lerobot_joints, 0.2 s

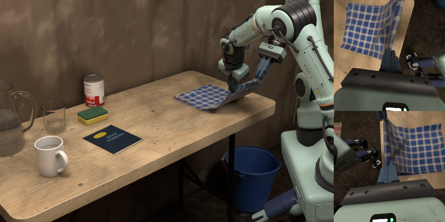R joints 73 -5 -12 121 36 78 22, 61 -421 127, 45 46 -77, 76 -65 6, 4. L joints -65 40 -8 94 10 39 96, 170 -294 124, -11 -45 -88, -75 63 -23, 4. Torso joints 213. Camera 339 1130 706, 4 -90 -43, -100 -5 1
{"right_j1.pos": 73.3, "right_j2.pos": -5.3, "right_j3.pos": -12.4, "right_j4.pos": 121.1, "right_j5.pos": 36.1, "right_j6.pos": 77.6, "right_j7.pos": 22.0, "right_grip.pos": 4, "left_j1.pos": -64.6, "left_j2.pos": 40.3, "left_j3.pos": -7.8, "left_j4.pos": 94.2, "left_j5.pos": 10.0, "left_j6.pos": 38.7, "left_j7.pos": 95.5, "left_grip.pos": 4, "t1.pos": 212.5}

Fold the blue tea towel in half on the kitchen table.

{"right_j1.pos": 74.2, "right_j2.pos": -10.2, "right_j3.pos": -13.2, "right_j4.pos": 120.2, "right_j5.pos": 31.8, "right_j6.pos": 84.1, "right_j7.pos": 26.9, "right_grip.pos": 0, "left_j1.pos": -67.6, "left_j2.pos": 34.9, "left_j3.pos": -8.8, "left_j4.pos": 96.7, "left_j5.pos": 9.0, "left_j6.pos": 41.3, "left_j7.pos": 98.1, "left_grip.pos": 0, "t1.pos": 212.5}
